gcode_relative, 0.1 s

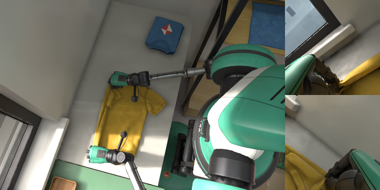R 505 -209 37, 34 1 -94, 94 4 34, 0, tips 15 42 124, 22 52 126, 4 49 126, -13 47 122, -28 49 109. L 506 138 29, 37 3 -93, -93 -7 -37, 0, tips 15 -38 125, 22 -52 126, 6 -51 126, -13 -47 122, -27 -49 110. Base. Camera 247 195 1199, 8 -32 -94, -97 -24 0

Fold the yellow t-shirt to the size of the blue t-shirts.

T1 G91 G1 X-0.1 Y0.0 Z-0.6 A-0.1 B0.5 C0.0 S0.0
T2 G91 G1 X-2.8 Y-0.8 Z-0.3 A-0.1 B0.5 C-0.5 S0.0
